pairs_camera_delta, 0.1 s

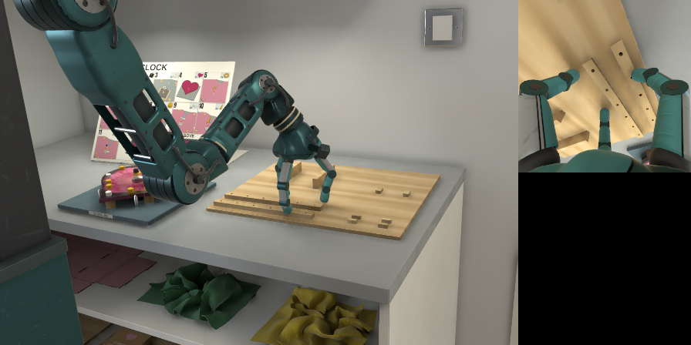R 84 53 1165, 6 95 31, -100 6 1, 87, tips 0 -51 152, 46 27 152, -44 26 152. Base. Camera 1314, -7 -95 -32

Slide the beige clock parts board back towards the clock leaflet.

position x=+0 y=+0 z=+0 rotation rx=+0.4 ry=+0.0 rz=-0.2 grip=-1 thumb thumb_x=+0 thumb_y=+0 thumb_z=+0 index index_x=-3 index_y=-1 index_z=+1 middle middle_x=-1 middle_y=+0 middle_z=+0 | base forward=+0 left=+0 turn_left=+0.0
